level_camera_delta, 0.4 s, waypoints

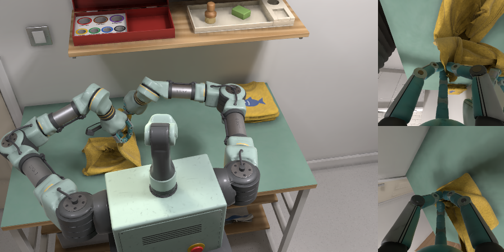R -238 1033 1133, -48 78 40, 36 59 -72, 2, tips 0 -3 146, 4 6 147, -14 7 143. L -218 1024 978, 30 94 17, -77 14 62, 8, tips 0 20 143, 7 4 146, -7 3 147. Base. Camera 1993, 1 70 71, 100 -1 0

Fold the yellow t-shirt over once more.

R453532494489501497523t500524482i470478470m523488484 L450534492500499505521t500483491i466512472m535513471 B500500500
